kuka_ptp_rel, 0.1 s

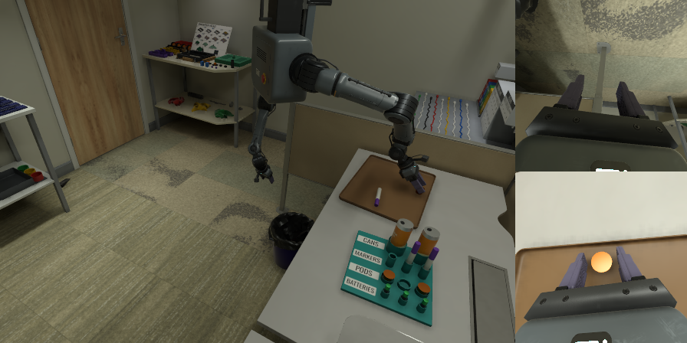R joints 79 41 -124 79 -45 -46 -5, 586 -430 760, 49 -51 -71, -72 -69 0, 55. L joints 8 19 -125 58 34 -61 131, 69 224 441, 42 28 -87, -56 83 0, 60. Torso joints 404. Base. Camera -517 -1295 1581, 27 79 -56, 96 -29 4

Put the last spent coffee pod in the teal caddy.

R: GRIP(51.6)
